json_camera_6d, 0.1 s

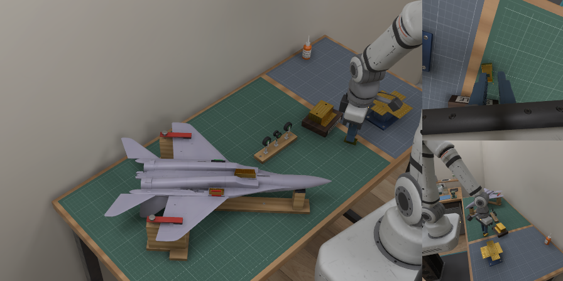R 373 -17 1542, 0 70 71, -41 65 -64, 16. Camera 1131, 0 -70 -72
{"arm": {"position": [0.373, -0.017, 1.542], "rotation": [0.910, 0.294, -0.293, -0.415, 0.648, -0.639], "gripper": 0.016}}

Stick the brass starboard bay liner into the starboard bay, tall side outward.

{"arm": {"position": [0.373, -0.011, 1.548], "rotation": [0.910, 0.294, -0.292, -0.415, 0.648, -0.638], "gripper": 0.016}}
